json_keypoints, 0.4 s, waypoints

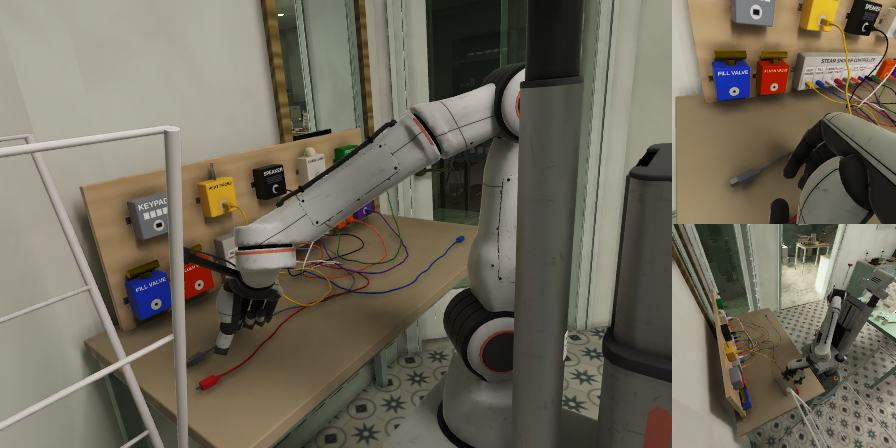R 479 230 56, 29 29 -91, 71 -71 0, 16, tips 24 40 155, 24 93 157, 9 62 105, -14 57 94, -30 56 85. Base. Camera -176 591 485, 65 -70 -30, -75 -65 -10
{"arm": {"points": [444.3, 194.3, 164.8, 466.6, 242.3, 55.6, 492.2, 216.8, 55.6], "thumb": [24.2, 39.9, 154.6], "index": [24.1, 93.2, 156.9], "middle": [8.8, 61.5, 105.3], "ring": [-14.4, 56.9, 93.8], "little": [-30.5, 55.6, 84.7]}, "base": [0.0, 0.0, 0.000]}

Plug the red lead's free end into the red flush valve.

{"arm": {"points": [447.1, 213.1, 159.5, 446.6, 266.5, 50.6, 480.4, 254.7, 50.6], "thumb": [24.1, 40.0, 154.6], "index": [23.9, 93.1, 156.8], "middle": [8.7, 61.5, 105.4], "little": [-30.1, 55.6, 84.8]}, "base": [0.0, -0.1, 0.000]}
